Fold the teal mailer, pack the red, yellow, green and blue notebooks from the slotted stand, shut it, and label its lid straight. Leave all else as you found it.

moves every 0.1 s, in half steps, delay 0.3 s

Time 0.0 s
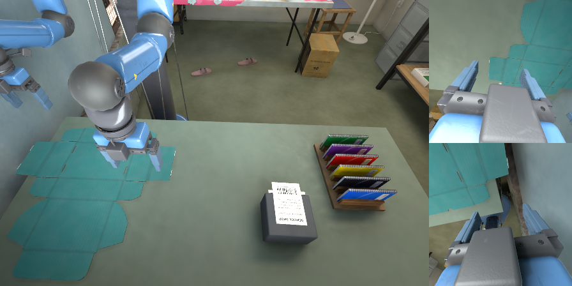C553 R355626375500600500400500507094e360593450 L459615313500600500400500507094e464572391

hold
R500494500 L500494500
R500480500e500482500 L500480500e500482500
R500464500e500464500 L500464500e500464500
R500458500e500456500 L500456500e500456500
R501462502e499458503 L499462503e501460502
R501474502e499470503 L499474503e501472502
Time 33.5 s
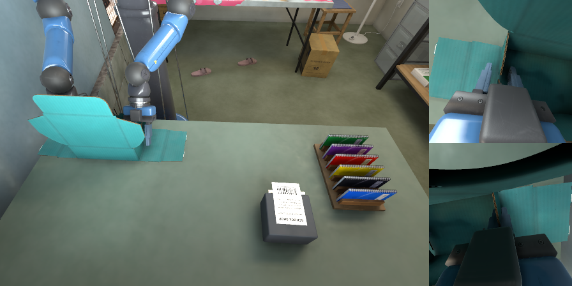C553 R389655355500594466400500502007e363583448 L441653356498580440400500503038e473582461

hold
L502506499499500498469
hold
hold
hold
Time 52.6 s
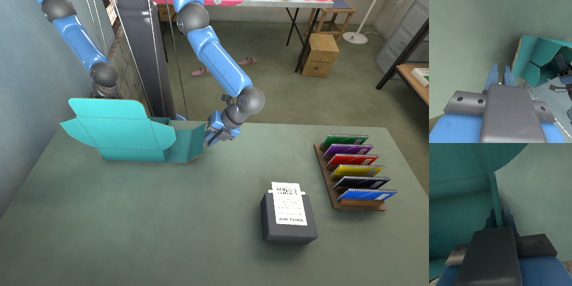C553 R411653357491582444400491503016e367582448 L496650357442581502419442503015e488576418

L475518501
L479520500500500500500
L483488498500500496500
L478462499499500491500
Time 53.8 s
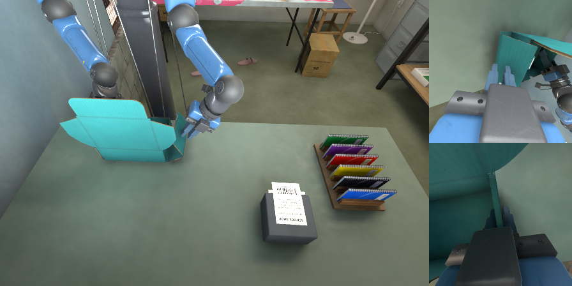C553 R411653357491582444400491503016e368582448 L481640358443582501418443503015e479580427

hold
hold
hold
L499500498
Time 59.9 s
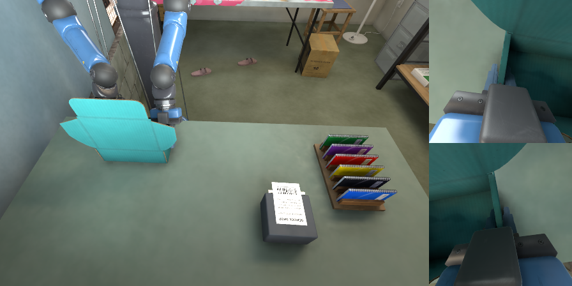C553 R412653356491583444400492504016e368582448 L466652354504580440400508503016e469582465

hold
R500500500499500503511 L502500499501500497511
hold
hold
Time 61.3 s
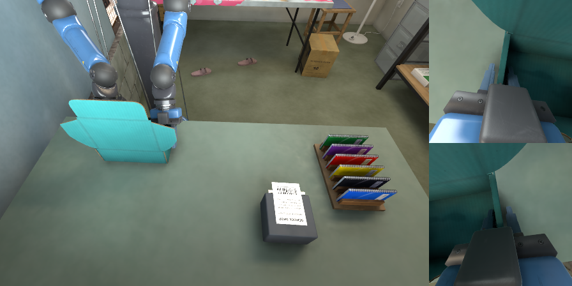C553 R412653356492583445400493504026e368582448 L466652353504580440400508503027e469582465

R492404553 L506412550498502497500
R466416564499502498500 L535422540509512488500
R432444570499502498500 L569448520519522477500
R390474573501504502500 L605476501525530464500
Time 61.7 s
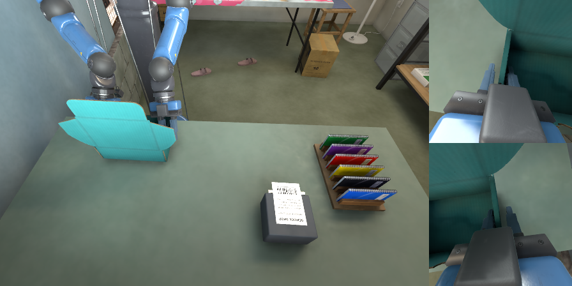C553 R410643361490581442400491503027e363583454 L467645359509577437401514503027e471580473

R500498496502498499500 L505502493499500498504
hold
R494498501500498500500
hold
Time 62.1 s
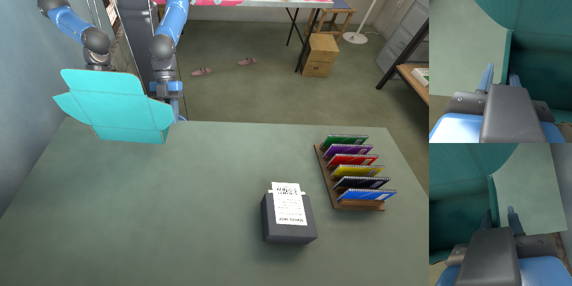C553 R410632369493580441400494504032e357583460 L467634365505579439401513510032e470578479

R495500503
hold
hold
hold
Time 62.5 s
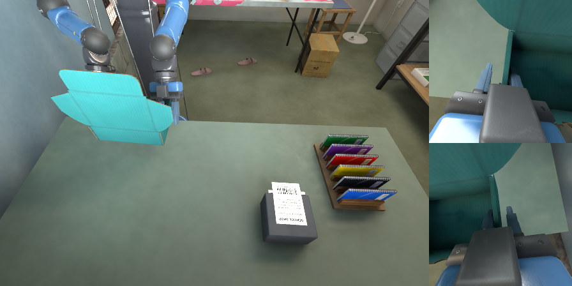C553 R410632368493580441400495504028e357583460 L467634364504579439401513510037e470578480

R497522483 L507522480
R498542469 L508542465
R497548463 L507550461
R498548464 L507548461
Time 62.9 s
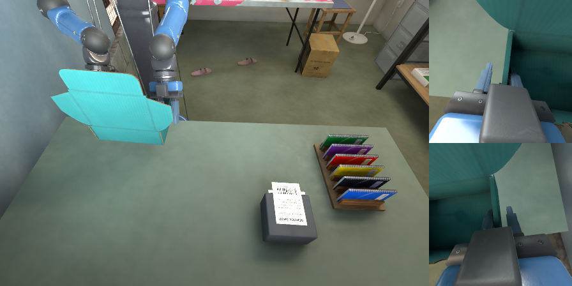C553 R410632368494580441400495504027e357583460 L467634364505579439401513510037e470578480

R497540474 L506542471
R495532487 L507534484
R494524497 L506524494
R494518501 L506518499
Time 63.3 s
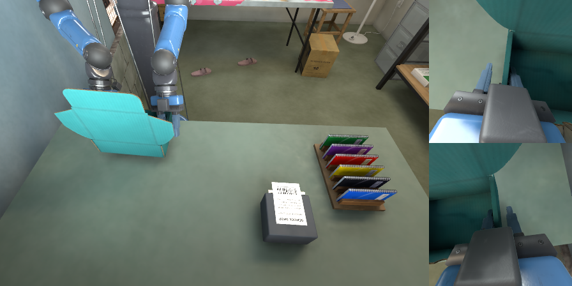C553 R410642361493580441400494504027e362583455 L468644357505579439401513510037e469580471

R495510503
L506506499
hold
hold
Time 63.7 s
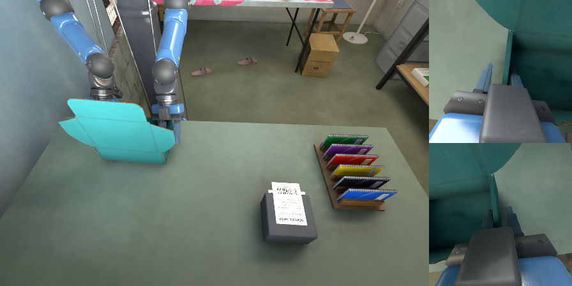C553 R410647359493580441400495504028e363583453 L468649355504579439401513510037e469581468

R502502499500500500510 L495506499
R507498500 L487504501
R509484504 L489488504
R504468511 L495468512
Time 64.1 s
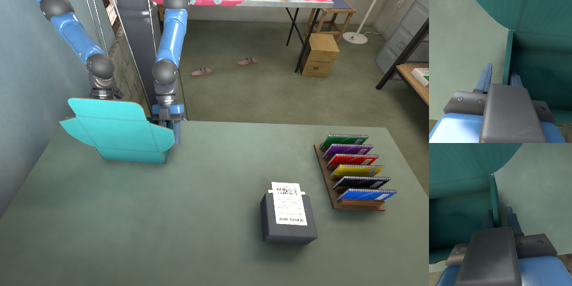C553 R410647359494580440400495503027e363583453 L468649355504579439401513510037e469581468

R500450521 L499448522
R502436527 L500434528
R502434527 L500434528500500500503
R501442522 L500442523
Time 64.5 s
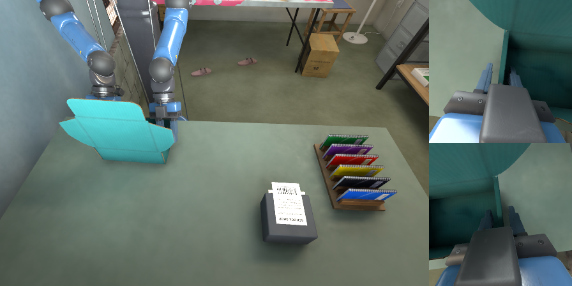C553 R412644361494580441400495504037e363583454 L466647356506579439402515510036e470581470

R501466513 L500466512
hold
hold
hold
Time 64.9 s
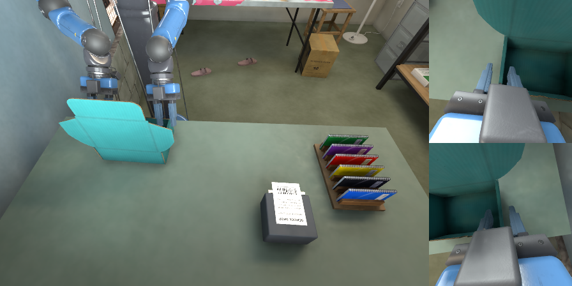C553 R412630366494580440400495503037e359583458 L466632362506579439402515510036e471578477

hold
hold
hold
hold
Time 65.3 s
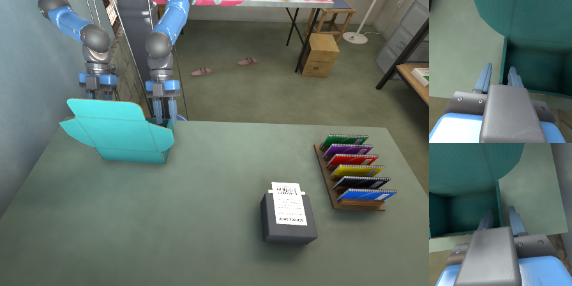C553 R412629367494580441400495503037e359583458 L466631362506579439402515510039e471578478

L501498502
R500498500
hold
hold
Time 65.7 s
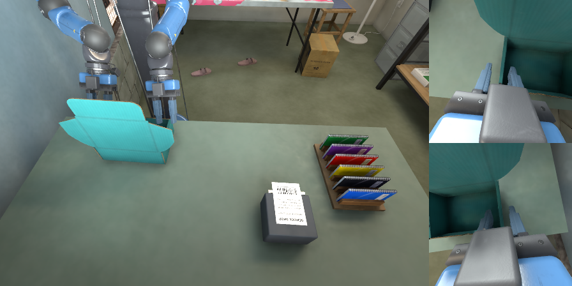C553 R412629367494580440400495503037e359583458 L466631363506579439402515510039e471578478

R498500501
hold
R484498512 L516498500504506495485
R454496532502500499500 L545496497513516486500
R422494553501502497500 L571492495519524477500
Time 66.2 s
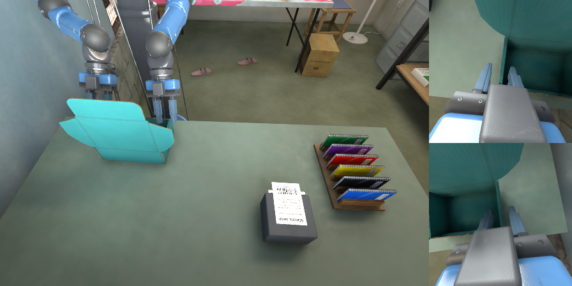C553 R412629367494580440400495503037e359583458 L466631363506579439402515510039e471578478

R401490565501502497500 L589490494523532473500
R391490571501502497500 L601490494527538470500
R391490571501504497500 L605490494530540471500
R395490570501504497500 L604492492529538474500
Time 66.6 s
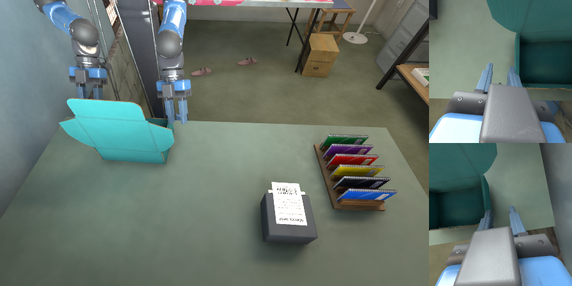C553 R399628375494581441400496504037e351582467 L478630362507584447407524526028e466579474

R400492567501502497500 L603492493528538477500
R408492561502502499500 L601492494529538478500
R424492549502502499500 L596490495530538480500
R443494538 L598490494528540481500
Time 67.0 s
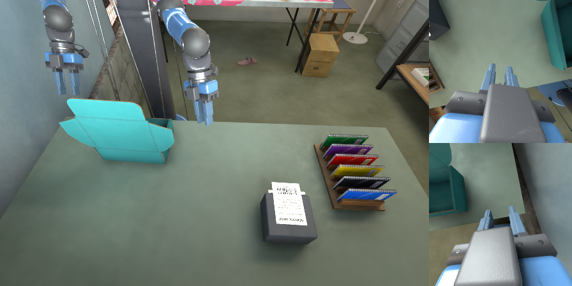C553 R375625391496581442400499506037e339574491 L500628361511592463425533558024e464583459

R470498520500502500500 L602490492529542483500
R490500503 L604490492533542485500
L603488493532544488500
L595488493532542491500
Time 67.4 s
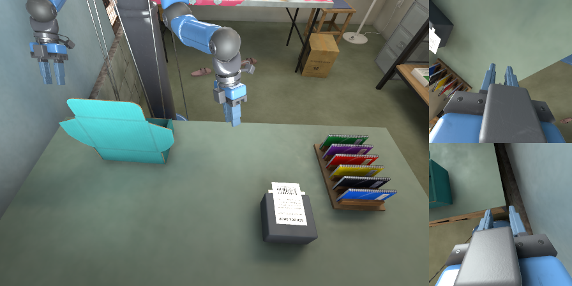C553 R360624402496582443400500507037e353564513 L522626360516596479452526584024e472583442

L580490495526536494500
L561490497520526495500
L532494500510514497500
hold
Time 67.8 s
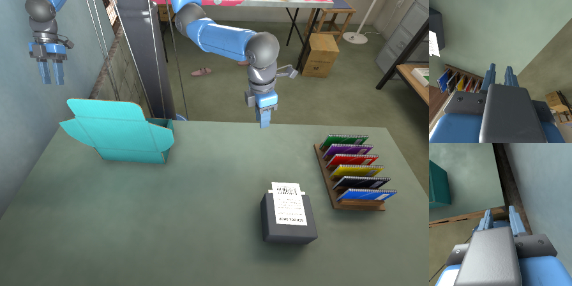C553 R360624401496582443400500507037e355563513 L544624358519598497483506598024e485578425

L498500501
hold
hold
hold
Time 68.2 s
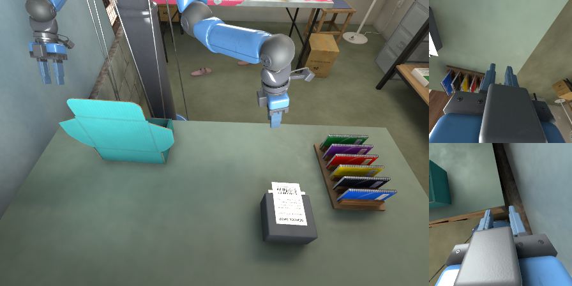C553 R360624401496582443400500507037e355563513 L551623358520598502492500600024e490575420

B500502500
B500507498
B499515497
B499523495
